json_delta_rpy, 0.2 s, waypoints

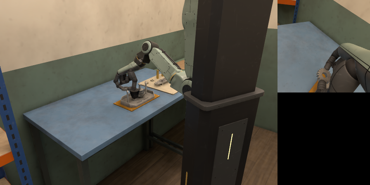R 416 158 112, -9 12 -99, 77 64 0, 17, tips 22 30 129, 23 80 131, 8 55 76, -14 52 67. Base. Camera -642 552 593, 83 -37 -40, -42 -91 -2

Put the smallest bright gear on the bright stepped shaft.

{"arm": {"position": {"x": 31.2, "y": -42.1, "z": 2.4}, "rotation": {"roll": -0.4, "pitch": -0.1, "yaw": -4.5}, "grip": 0.02, "thumb": {"thumb_x": 0.2, "thumb_y": 9.4, "thumb_z": -4.0}, "index": {"index_x": 2.2, "index_y": -14.8, "index_z": -6.1}, "middle": {"middle_x": 0.0, "middle_y": -0.4, "middle_z": 0.2}, "ring": {"ring_x": 0.0, "ring_y": 0.2, "ring_z": 0.0}}, "base": {"forward": 0.1, "left": 0.0, "turn_left": 0.0}}
